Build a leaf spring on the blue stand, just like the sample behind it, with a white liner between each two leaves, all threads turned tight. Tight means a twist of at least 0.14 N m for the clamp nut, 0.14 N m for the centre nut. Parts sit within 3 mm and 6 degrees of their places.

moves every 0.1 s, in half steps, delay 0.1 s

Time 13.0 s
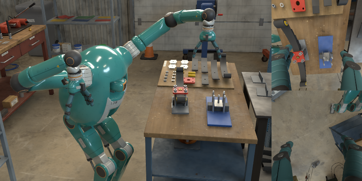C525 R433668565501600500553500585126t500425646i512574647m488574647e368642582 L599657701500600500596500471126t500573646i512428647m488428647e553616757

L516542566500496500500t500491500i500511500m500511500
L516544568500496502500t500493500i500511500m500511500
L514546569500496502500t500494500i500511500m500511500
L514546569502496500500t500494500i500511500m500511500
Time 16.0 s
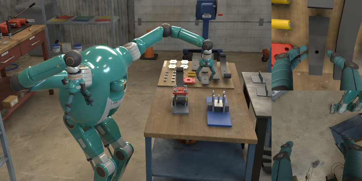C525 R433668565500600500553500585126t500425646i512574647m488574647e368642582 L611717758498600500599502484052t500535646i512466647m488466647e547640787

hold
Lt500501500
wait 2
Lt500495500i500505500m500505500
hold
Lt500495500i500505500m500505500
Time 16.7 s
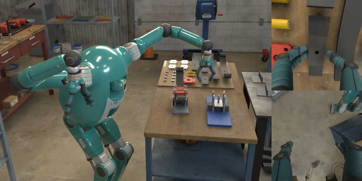C525 R433668565500600500553500585126t500425646i512574647m488574647e368642582 L611717758499600500599502484048t500533646i512468647m488468647e547640787

Lt500495500i500505500m500505500
Lt500499500i500502500m500501500
Lt500492498i500506499m500506499
Lt500483495i500512497m500512497
Lt500477492i500517495m500517495
Lm500517495
Lt500478492i500518495m500518495
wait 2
L500472498
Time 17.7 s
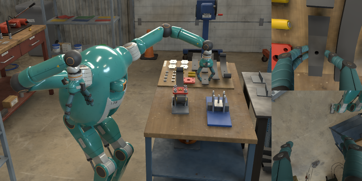C525 R433668565500600500553500585126t500425646i512574647m488574647e368642582 L611718758498600500599502484039t500528645i512472647m488472647e547640787

L499444494
L501430467
L499428439
L500436417
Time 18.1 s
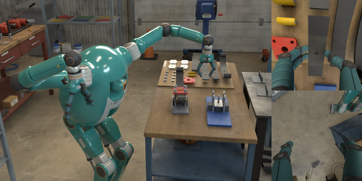C525 R433668565500600500553500585126t500425646i512574647m488574647e368642582 L611707754498600500599502484039t500528645i512472647m488472647e546639788

L501450409
L500460403
L500464401e530478443
L500466401e529474437
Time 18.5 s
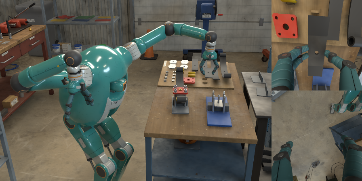C525 R433668565500600500553500585126t500425646i512574647m488574647e368642582 L611696734498600501599502484039t500528645i512472647m488472647e552635779

L500468401e529478433
L500472399498500500500e526480430
L500476399
L500476399
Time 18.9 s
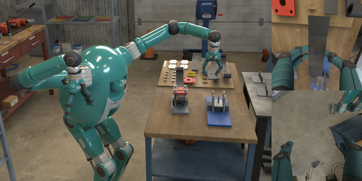C525 R433668565500600500553500585126t500425646i512574647m488574647e368642582 L611690712498600501599502484039t500528645i512472647m488472647e558630765

L500478399
L500482399
L497484397
L497486397
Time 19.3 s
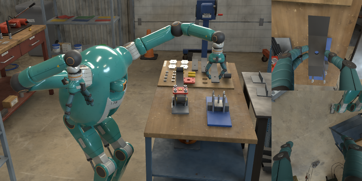C525 R433668565500600500553500585126t500425646i512574647m488574647e368642582 L611686690498600500599502484039t500528645i512472647m488472647e562628747

L499488397
L500496401
L499502405
L499512419
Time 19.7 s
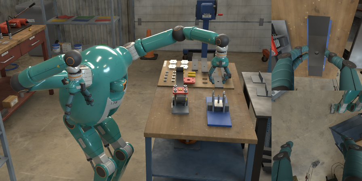C525 R433668565500600500553500585126t500425646i512574647m488574647e368642582 L611685668497600501599503484039t500528645i512472647m488472647e563630726

L499520439
L499522468
L500520488
L502512498
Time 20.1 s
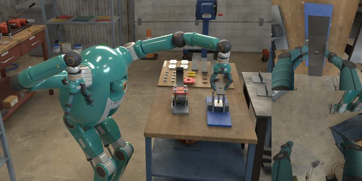C525 R433668565500600500553500585126t500425646i512574647m488574647e368642582 L611689657497600501599503484039t500528645i512472647m488472647e562635711

hold
hold
hold
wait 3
L495498497
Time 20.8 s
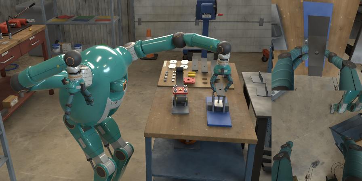C525 R433668565500600500553500585126t500425646i512574647m488574647e368642582 L611690656498600500599502484039t500528645i512472647m488472647e562636711

L493498495502500498500
L493498493
L493498493
L495502495
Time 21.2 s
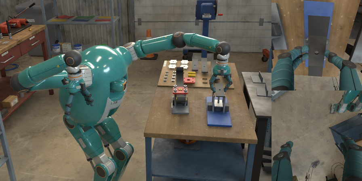C525 R433668565500600500553500585126t500425646i512574647m488574647e368642582 L610690655499600501599501484039t500528645i512472647m488472647e562635711

L498506498
L498508500
L500508500
L500508500e498496498
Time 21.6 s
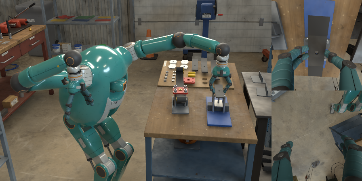C525 R433668565500600500553500585126t500425646i512574647m488574647e368642582 L609692655499600501599502484039t500528645i512472647m488472647e562636711

L500510500
L498508500
L500510500
L500508502
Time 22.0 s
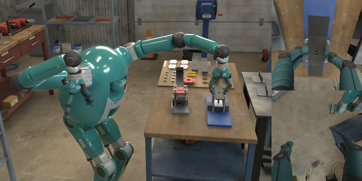C525 R433668565500600500553500585126t500425646i512574647m488574647e368642582 L609695655499600501599502484039t500528645i512472647m488472647e562636711

L500508500
L500508500
L500510500
L500510502
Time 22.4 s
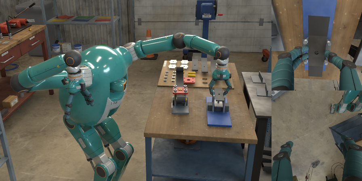C525 R433668565500600500553500585126t500425646i512574647m488574647e368642582 L609697655499600501599502484039t500528645i512472647m488472647e562637711

L500510502
L498510502
L498510502
L500512502
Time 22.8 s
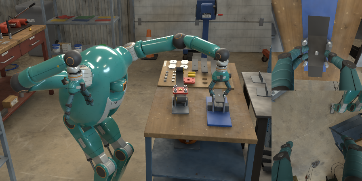C525 R433668565501600500553500585126t500425646i512574647m488574647e368642582 L609699655499600501599501484039t500528645i512472647m488472646e562638711

L502492502
L500484502
hold
hold
